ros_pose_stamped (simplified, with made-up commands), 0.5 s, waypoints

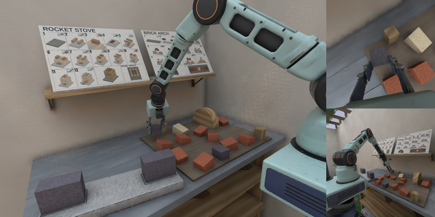R 680 107 869, 44 -13 -89, -30 -95 -1, 53. Base. Camera -68 524 1222, 81 -51 -27, -54 -84 -5
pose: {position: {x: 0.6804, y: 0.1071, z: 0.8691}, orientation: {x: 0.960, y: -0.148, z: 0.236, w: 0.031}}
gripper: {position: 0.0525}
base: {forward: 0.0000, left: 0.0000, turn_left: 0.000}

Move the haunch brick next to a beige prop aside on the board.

pose: {position: {x: 0.6648, y: 0.1125, z: 0.8531}, orientation: {x: 0.959, y: -0.151, z: 0.237, w: 0.033}}
gripper: {position: 0.0373}
base: {forward: -0.0002, left: 0.0000, turn_left: 0.000}
